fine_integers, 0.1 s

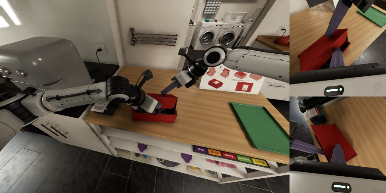R 529 -102 1021, 24 48 -84, 72 -67 -18, 0. L 457 -68 996, 39 -55 -74, -72 -68 12, 0. Base. Head 0 45. Camera 151 0 1364, 71 0 -70, 0 -100 0
52940,-10214,102085,-25035,-10117,-5939,0,45739,-6780,99557,24281,-9819,8479,0,0,0,0,-8,7806

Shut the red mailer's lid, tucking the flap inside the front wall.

51912,-10103,100811,-25034,-10114,-5937,0,45281,-6701,97743,24351,-9784,8485,5,-2,3,1,-37,7804
